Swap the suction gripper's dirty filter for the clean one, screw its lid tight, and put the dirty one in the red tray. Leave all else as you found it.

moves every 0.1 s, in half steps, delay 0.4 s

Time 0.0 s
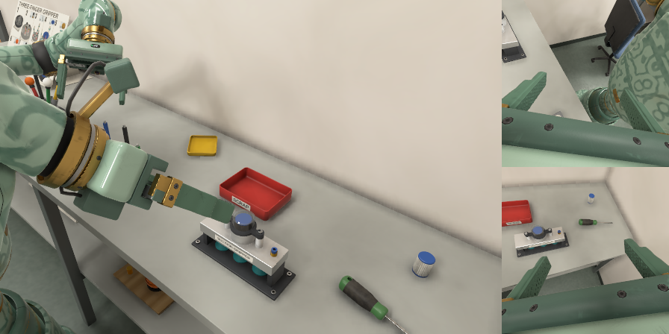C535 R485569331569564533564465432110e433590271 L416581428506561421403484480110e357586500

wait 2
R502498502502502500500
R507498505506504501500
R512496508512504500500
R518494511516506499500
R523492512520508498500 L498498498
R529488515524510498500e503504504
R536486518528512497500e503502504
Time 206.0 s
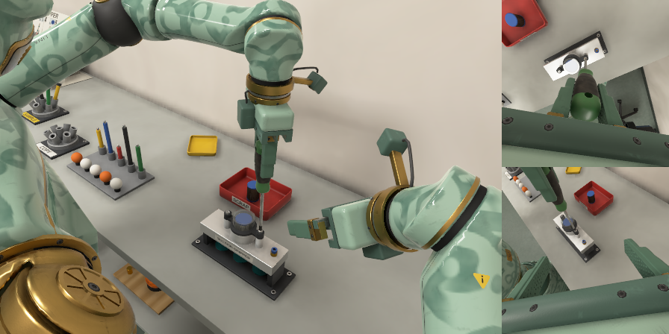C535 R529588349471566569592500538110e525583248 L506586375501600500502500400031e443535412

L500508502501614504500
L500508502498612502500
L500508502498614502500
L500508500500612502500
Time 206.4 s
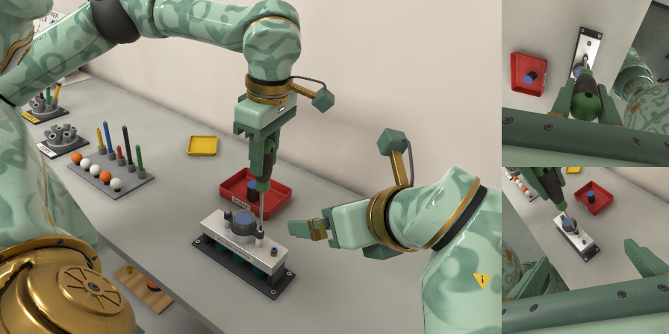C535 R529588349471566569592500538110e525583248 L506586376501600501427501431031e443534412

L500508498500612502500
L500506498500608502500
L500504498501578504500
L500498498499544504500
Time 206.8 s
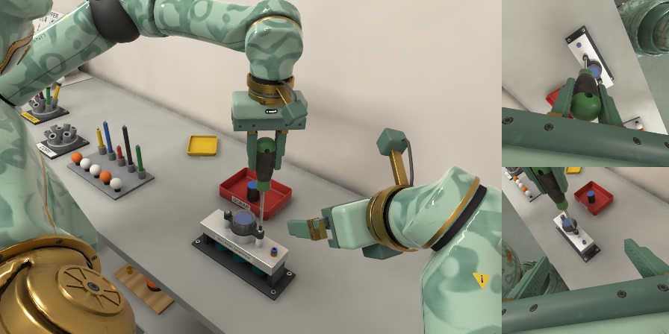C535 R529588349471566569592500538110e525583248 L507586376501600500402501518031e442534412

L498492498498510502500
L496486499500480502500
L494488499500438500500
L496496501500406500500
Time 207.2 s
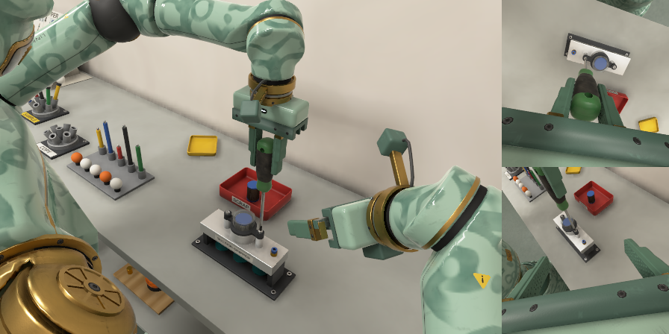C535 R529588349471566569592500538110e525583248 L508585376501600500421500562031e443534411

L496498501500394500500e501508508
L496498501500388500500
L496500499500388498500
L496500499500390498500
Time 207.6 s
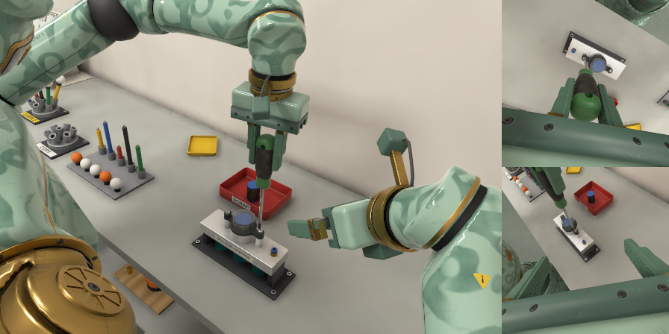C535 R529588349471566569592500538110e525583248 L507584376500600500403500525031e442533410

L498498498500390500500
L497498496500388500500
L499498496500390500500
L499498496500390500500
